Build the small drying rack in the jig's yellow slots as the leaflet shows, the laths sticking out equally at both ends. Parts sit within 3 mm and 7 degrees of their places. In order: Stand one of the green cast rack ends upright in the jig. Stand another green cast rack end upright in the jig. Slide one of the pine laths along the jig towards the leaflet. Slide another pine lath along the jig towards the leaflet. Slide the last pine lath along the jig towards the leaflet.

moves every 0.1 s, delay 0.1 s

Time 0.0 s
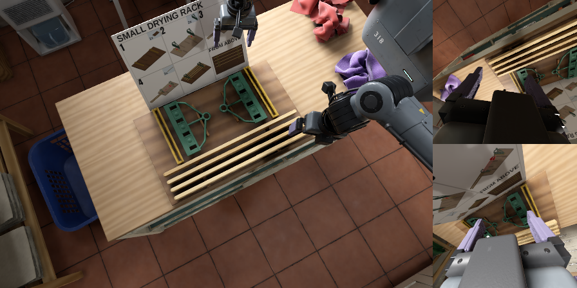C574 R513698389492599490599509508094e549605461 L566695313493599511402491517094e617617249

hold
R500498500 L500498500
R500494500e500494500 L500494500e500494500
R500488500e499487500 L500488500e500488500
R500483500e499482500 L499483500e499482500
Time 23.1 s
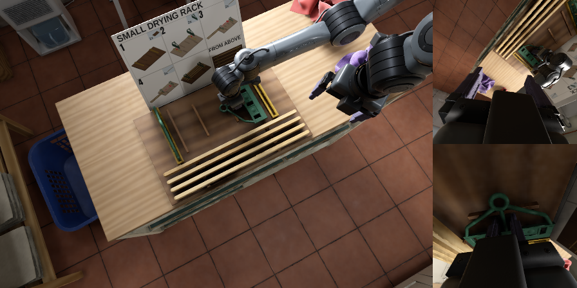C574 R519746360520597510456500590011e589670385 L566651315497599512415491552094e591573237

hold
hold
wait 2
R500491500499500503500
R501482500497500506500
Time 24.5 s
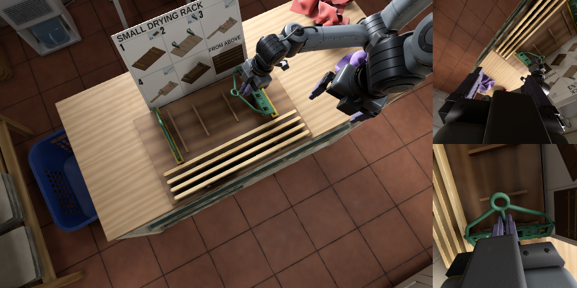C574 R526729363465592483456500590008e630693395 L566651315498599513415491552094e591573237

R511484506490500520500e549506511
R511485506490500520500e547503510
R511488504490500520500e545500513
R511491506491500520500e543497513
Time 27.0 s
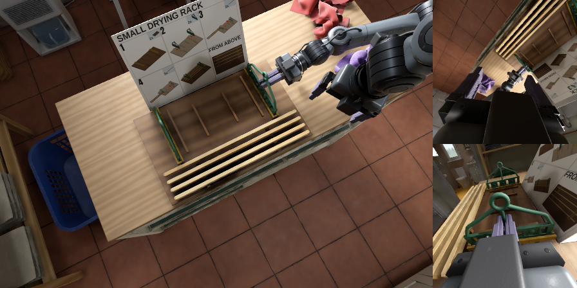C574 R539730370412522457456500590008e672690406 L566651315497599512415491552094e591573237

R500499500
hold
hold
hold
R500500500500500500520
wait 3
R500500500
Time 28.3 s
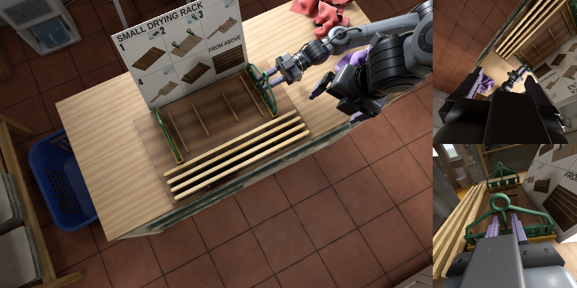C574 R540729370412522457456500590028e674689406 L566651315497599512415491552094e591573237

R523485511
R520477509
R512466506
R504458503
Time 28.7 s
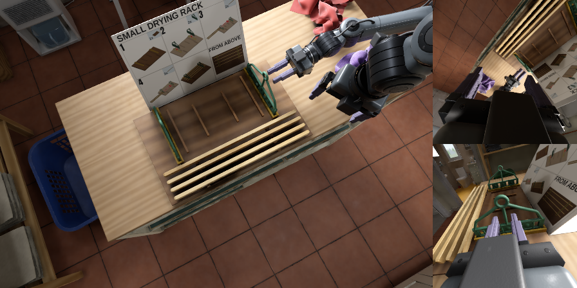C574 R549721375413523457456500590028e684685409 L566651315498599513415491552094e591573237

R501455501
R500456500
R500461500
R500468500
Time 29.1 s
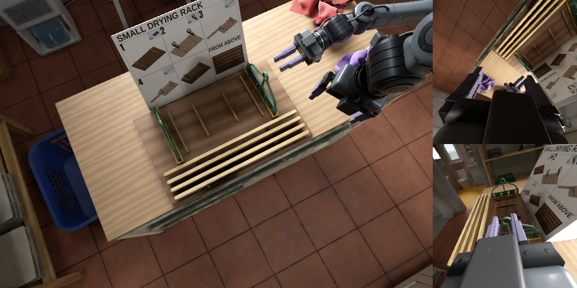C574 R549701375412523457456500590028e686684411 L566651315497599512415491552094e591573237

R500477499e499500499
R500486499e499501498
R500494500e499501499
hold
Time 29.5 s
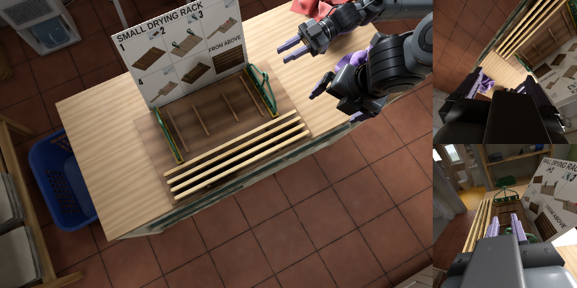C574 R550692375412523457456500590028e686684411 L566651315497599512415491552094e591574237

hold
hold
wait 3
R500501500
hold
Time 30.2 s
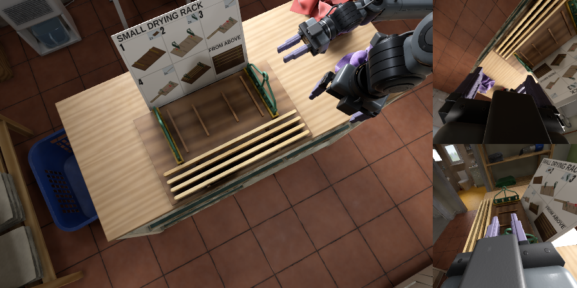C574 R550693375412522457456500590028e686684411 L566651315497599512415491552094e591573237

hold
hold
B499501495
B497505485
B494509473
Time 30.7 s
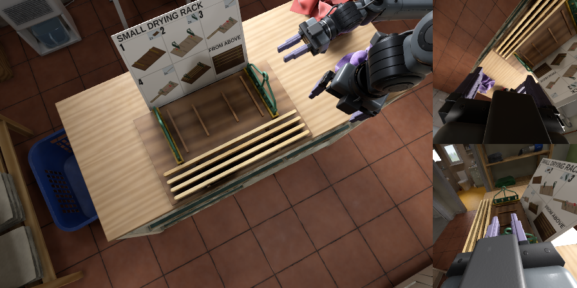C574 R551693377412522459458500591028e688684410 L566651317498599513416491553094e590573238

B491512461
B489515450
B487518441
R500500499 B485521434
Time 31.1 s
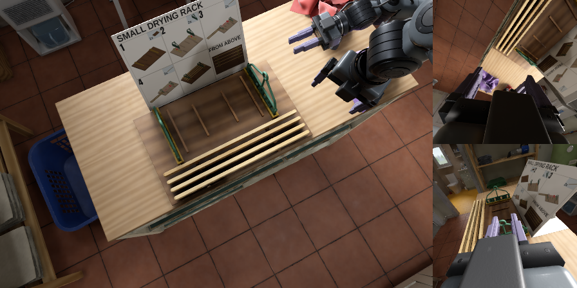C574 R562693386407523472471500596028e702684399 L569651324500599513425491565094e580573243

B485523428
B484524426
B484524425
B484523426
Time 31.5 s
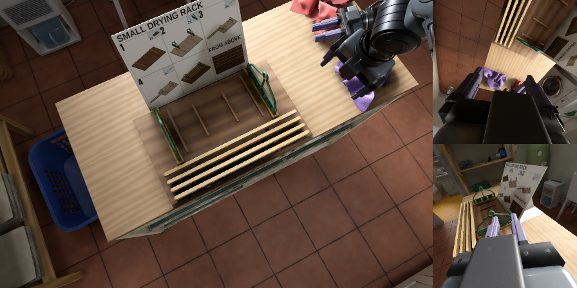C574 R582693397403523494494500600028e722684378 L575651335502599512441491580094e568573253

B485522429
B487520434
B488518441
B489516451
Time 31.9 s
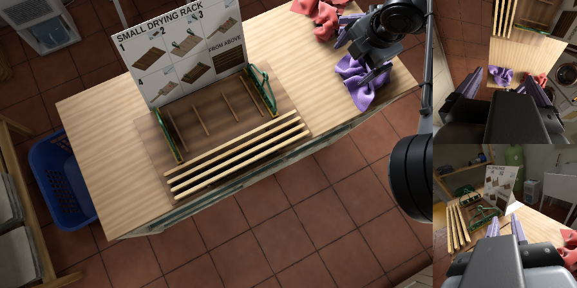C574 R601693403404523514514500599028e734684356 L582651344505599512459491591094e558573266

B491512462
B494508473
B497504485
hold
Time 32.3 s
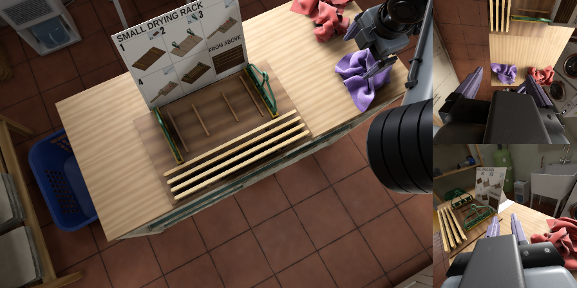C574 R610693404405522522523500597028e738684345 L585651347506599511467491594094e555573271

hold
hold
hold
R492505488497495495491 L497503498501493498500e500499492
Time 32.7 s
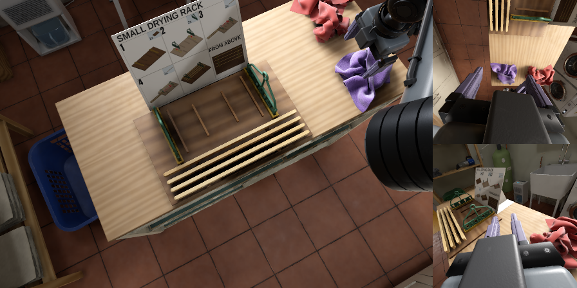C574 R610693404405522522523500597028e738684345 L585651347506599511467491594094e555573271

R483510475494490490500 L493506495502485496500e499499484
R474513465492485487500 L490508493503479495500e496505478
R471517458490481483500 L488510492504475494500
R470521456492479481500 L487511491504472493500
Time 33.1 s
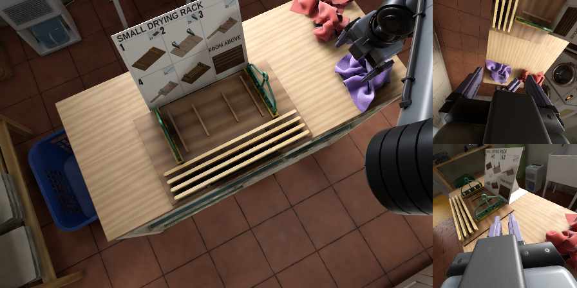C574 R600698389409542498502509600019e731689360 L581655345509598518440491580094e553576262

R471523457495478481500 L487511491503472492500
R472526458498477481500 L487511491503472492500
R473527461501478481500e431502540 L487511491503473492500
R473529463504481482500 L487511490502473491500
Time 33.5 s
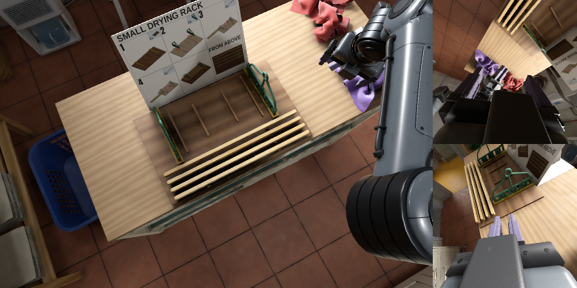C574 R588710371430565470474515595019e706693381 L576660341511596527412497547094e551585250

R473530464507483484500 L486510491502473490500
R473531467510487486500 L487510491502473490500
R472530469512491487500 L487511491501473490500
R474528470513494489500 L487511490501473490500
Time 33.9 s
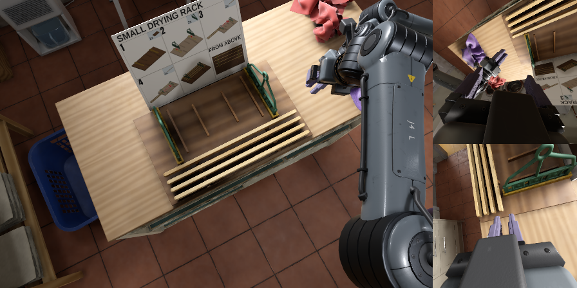C574 R576723356453582469458510590019e680689384 L570665336513593534401511507094e552592240

R476524475512497491500 L486510491501473490500
R482519481509499494500 L487510491501473489500
R487511488506500497500 L487510491501473489500
R495505495503500498500 L487511491501474489500
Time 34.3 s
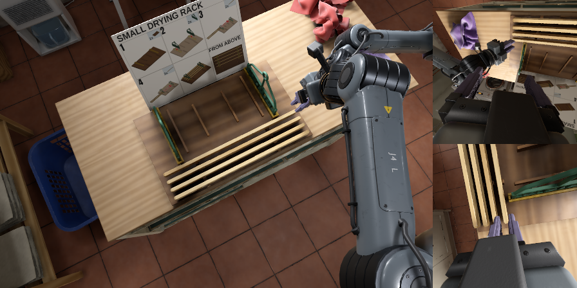C574 R568732347462590481456501590019e668686381 L564669332512591541410527467094e554599230

R499501498 L487511491501474489500
L487510491501474489500
L487511490501474488500
R500500500 L486511490501473488500
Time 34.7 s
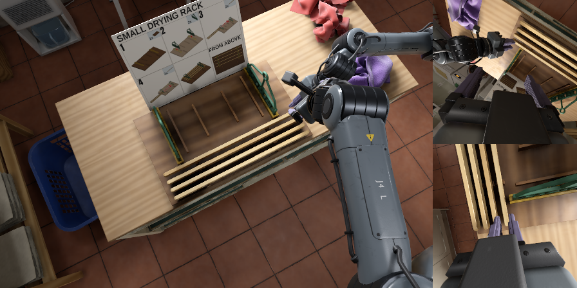C574 R567732347463591481456500590019e667686380 L558674328510588547436542436094e557604222

L486511490500473488500
L487510491501474488500e508504485
L486510491501474488500
L486510490501474488500
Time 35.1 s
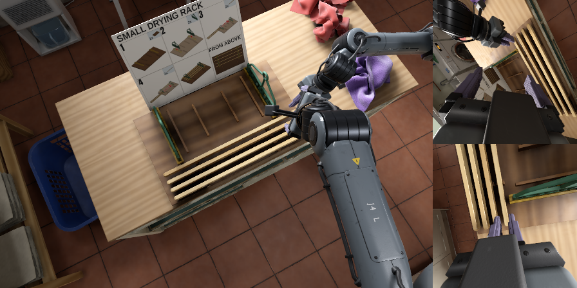C574 R567732347462591481456500590019e667685380 L553678324507586551470550419094e560606217

L486511490501474487500
L486511490502474487500
L486510490502475488500
L486510490502475488500
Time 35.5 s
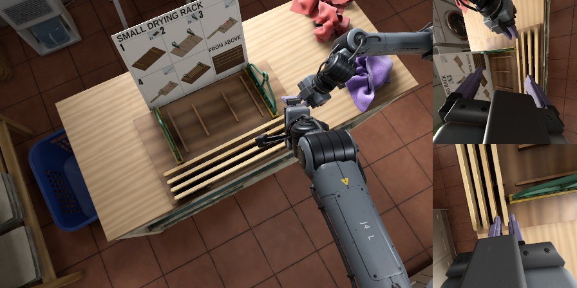C574 R567732347462591481456500590019e667685380 L546683319502583555519554418094e564610211

L486510490502474487500
L486511490502474487500
L486510491503474488500
L485510490503474488500
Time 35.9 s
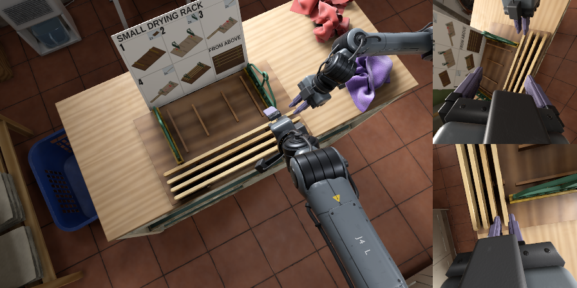C574 R567732347462591481456500590019e667685380 L540688315495581558559549436094e568612207

L486511489504474487500
L486511490504475488500
L485511490504475488500
L485510490505474488500
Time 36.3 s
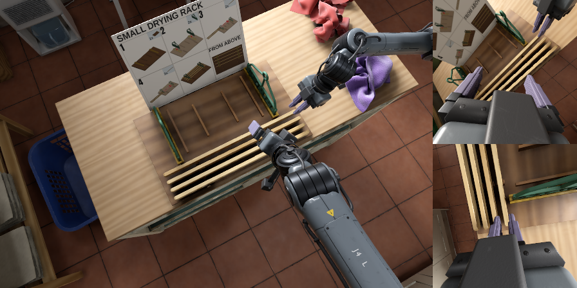C574 R567732347462591481456500590019e667685380 L533693310487580559587538468094e570613204

L485510490506474488500
L485510489506474488500
L485510489506475489500
L486510490506477490500
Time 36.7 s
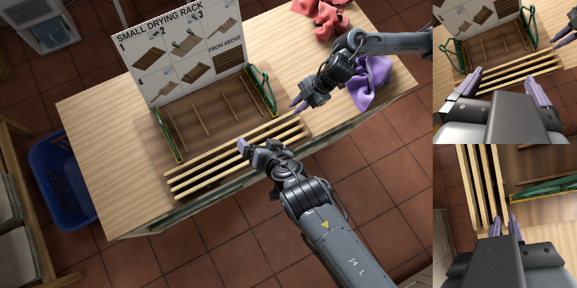C574 R567732347462591481456500590019e667685380 L527697306478577560597522508094e572614202

L488509491506479491500
L491506493505484493500
L494504496503490495500
L497502498501495498500
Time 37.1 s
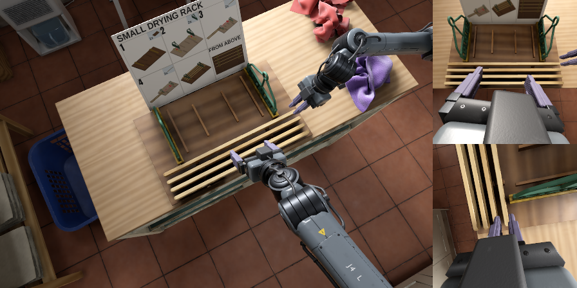C574 R567732347462591481456500590019e667685380 L523700303472576559594509533094e573614201

hold
hold
L500500500500500500500
R499501500
R497508498
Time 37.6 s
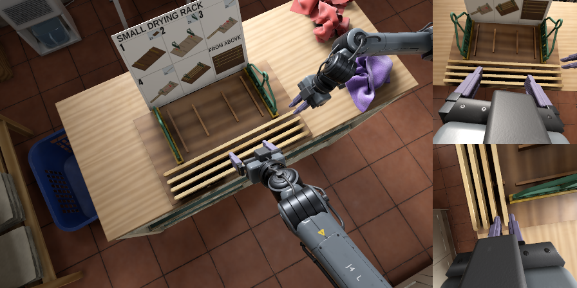C574 R567732347462591481456500590019e667685380 L522700303471576559593509534094e573614201

R495516497
R495519498
R497519500
R499516500
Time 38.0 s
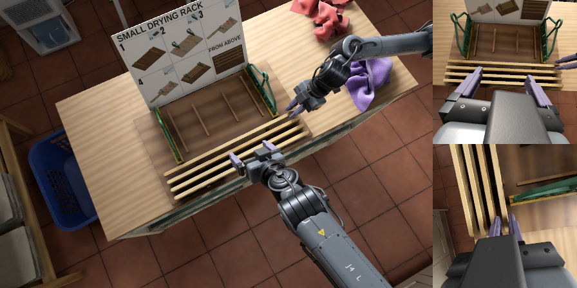C574 R565740346463591481456500590019e667685382 L522700303471576559593509534094e573614201

R500512500
R500507500
hold
hold
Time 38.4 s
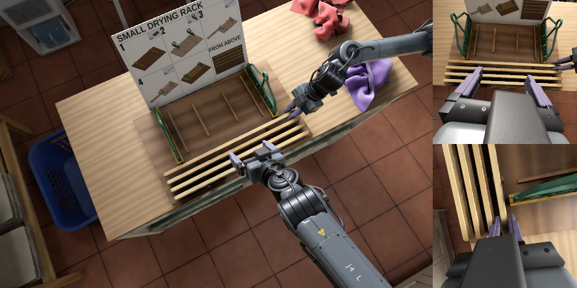C574 R565743346462591481456500590019e667685383 L522700303471576559593509534094e573614201

R500500500500500501482
hold
R501500500
hold
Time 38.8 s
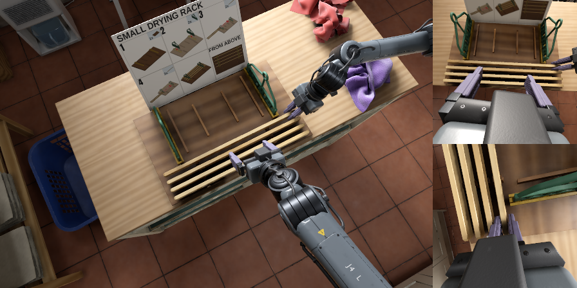C574 R565743346462590481456500590012e667685383 L522700303471576559593509534094e573614201

hold
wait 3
R501490500
R503480501
R509473504499500502500
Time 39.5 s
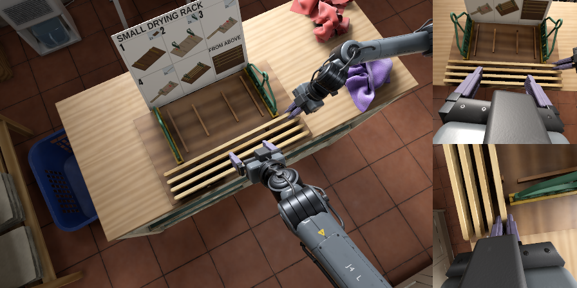C574 R566740346462591481456500590011e668685382 L523700303471576559593509534094e573614201

R519473510499500503500
R532481517
R541491521
R546497523
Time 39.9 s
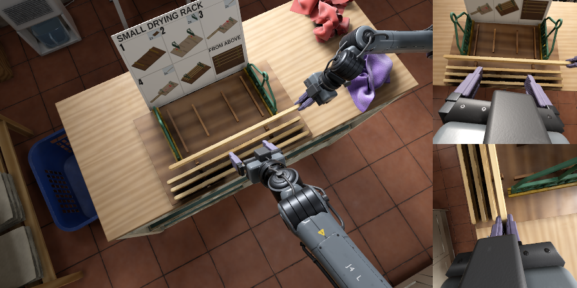C574 R576731352460589481456499590011e679689383 L522700303471576559594509534094e573614201

R547498524500500499500
R547497524e537501517
R547497524e539493536
R547497524500500499500e540484549
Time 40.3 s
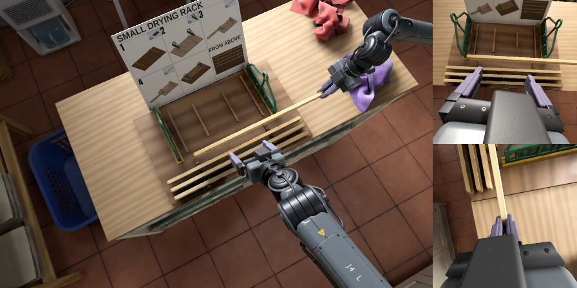C574 R594729361460590481456499590011e692691387 L522700302471576559594509534094e573614201

R547497523e542476553
R547497523e545469552
R548497523e548466543
R547497523500500499500e550467529
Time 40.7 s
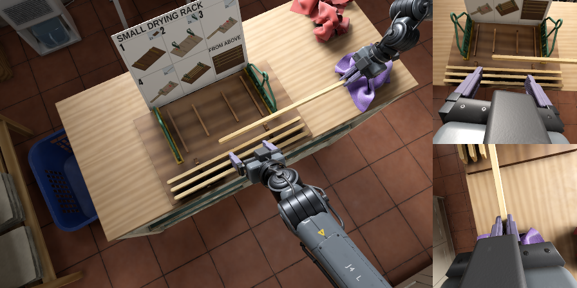C574 R615728372461590482456499590011e710681409 L522700303471576559594509534094e573615201

R546497523e551467519
R546497523
R547497524
R547497524500500499500
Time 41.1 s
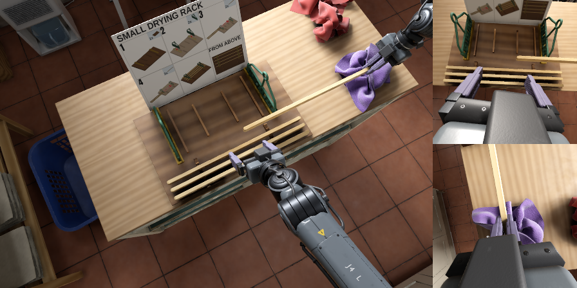C574 R638726383462591482456500590011e738660422 L523700303471576559594509534094e573614201

R546497524
R541497521
R537497519
R532498520501500500500
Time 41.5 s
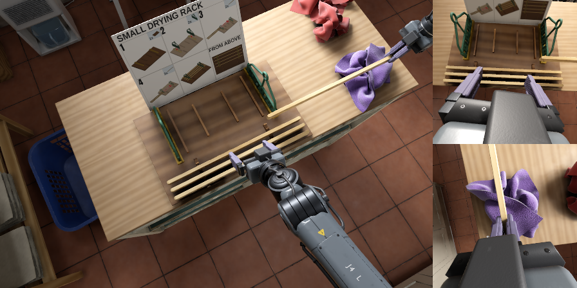C574 R657725393463591482456500590011e750630430 L523700303471576559594509534094e573614201

R526498525501500499500
R520498531e464433525
R506498539501500498500
R490499545502500497500
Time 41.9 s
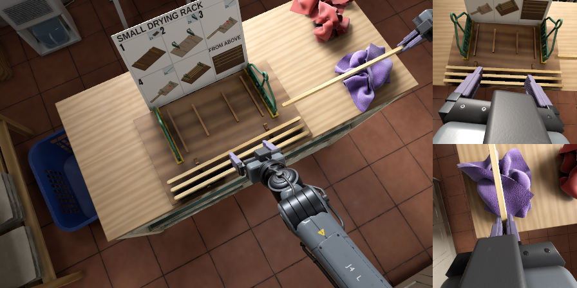C574 R668724406464592482456500590011e739604440 L522700303471576559593509534094e573614201

R481500541501500498500e514526493
R482499535501500499500
R483500531501501499500e522561480
R482501533501501499500
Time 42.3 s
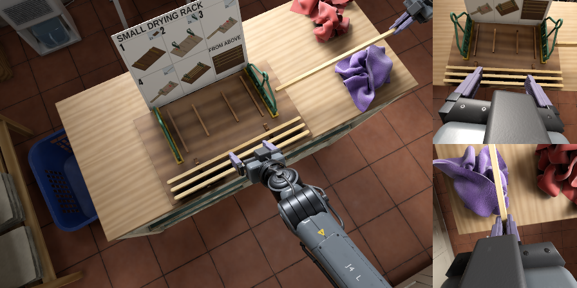C574 R661724423468593484455500589011e747623435 L523700303471576559593509534094e573615201

R477503536501500499500
R478506538
R479508535
R483508529500501500500
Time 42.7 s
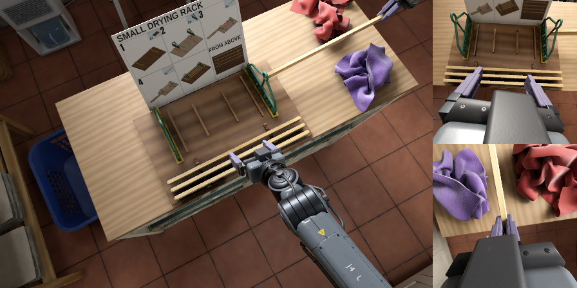C574 R651726438469594485455500589011e740642433 L522700303471576559593509534094e573615201

R487507521
R492505512
R497502505
hold
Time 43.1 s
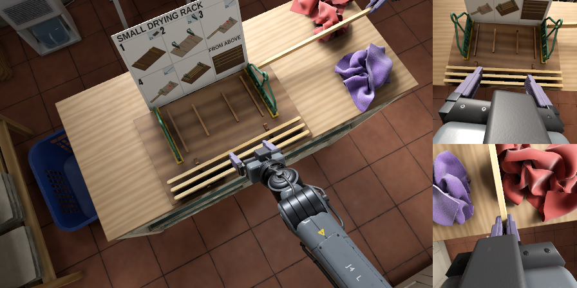C574 R646728446470594485456500590011e735647433 L522700303471576559593509534094e573615201

hold
R496500498
R491501496500499502500
R488501495
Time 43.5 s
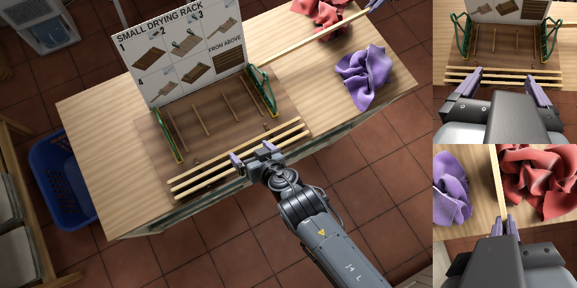C574 R645729446470594485456500590011e734648433 L523700303471576559593509534094e573615201

R487501494
R486501494
R484502493
R478502489
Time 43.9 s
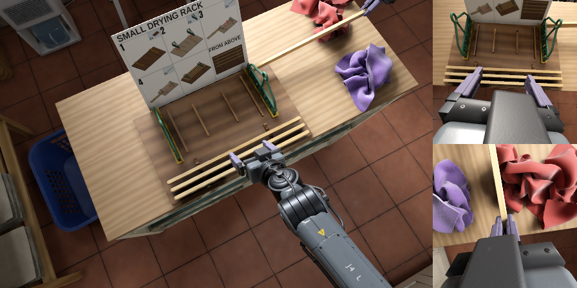C574 R640729443469594485455499589011e729652432 L522700303471576559593509534094e573615201

R470503485
R461504481499500501500
R457504479e463513500
R455505479e462511500 L500500500
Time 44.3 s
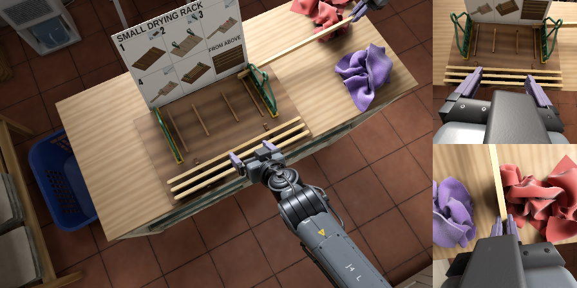C574 R625731436469594485456500590011e716659432 L523700303471576559593509534094e573614201

R455507479499500502500e462514495
R455509478499500503500
R454510478499500504500
R455510478498500504500
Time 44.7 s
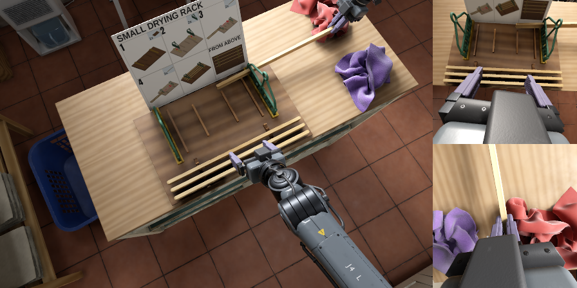C574 R605735426467593484455499590011e699665428 L522700303471576559593509534094e573614201

R455509478
R455508479499500503500
R455507479499500504500
R455505478499500503500
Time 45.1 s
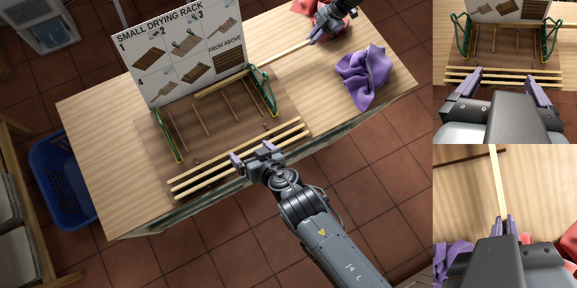C574 R586739416464591482455500590011e682669422 L522700303471576559593509534094e573615201

R455504478499500502500
R458502480499500502500
R464501483499500502500
R473501488500500502500
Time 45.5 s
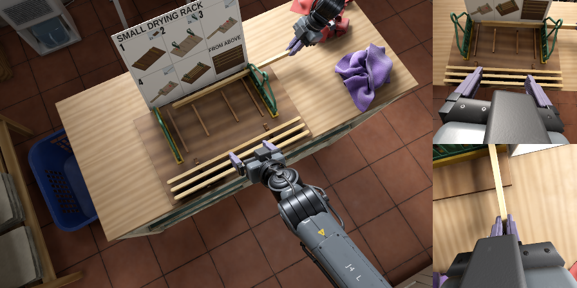C574 R567741407462590481455500589011e665668414 L522700303471576559593509534094e573615201

R482500491
R492500496
hold
hold
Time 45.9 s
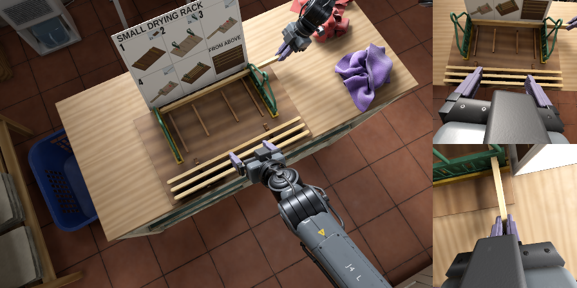C574 R560741404461590481455499590011e661667412 L522700303471576559593509534094e573615201

hold
R496499498
R492499496
R489499494
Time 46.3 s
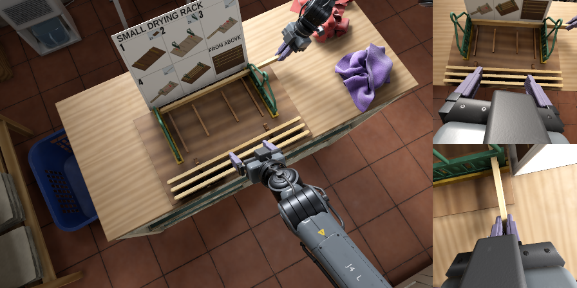C574 R559741403461590481455499590011e660666411 L523700303471576559593509534094e573614201

R488499493
R484499492
R479499490
R474500488
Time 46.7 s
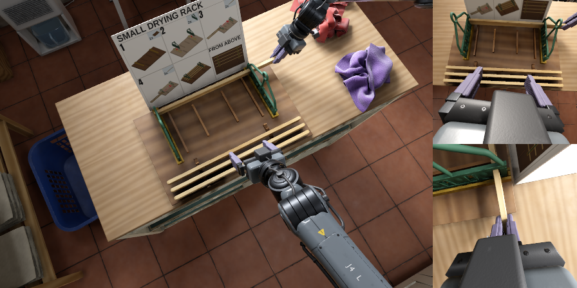C574 R553741400461590481456499590011e652664407 L523700303471576559593509534094e573615201

R472500487
R477499489
R485499493
R493500497
